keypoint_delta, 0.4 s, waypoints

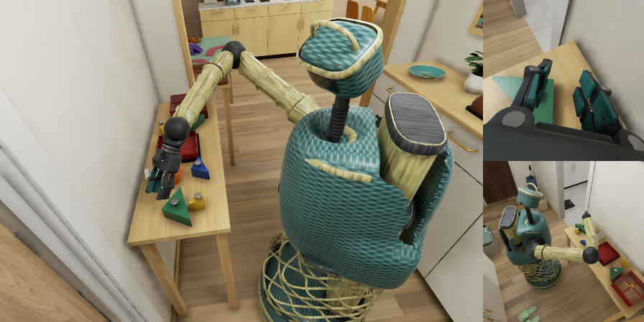R -330 656 621, -37 79 -50, -81 0 59, 47. Base. Camera 775, -3 65 76, 100 5 0

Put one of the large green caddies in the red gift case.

R550496501509501495494501506 B500500500
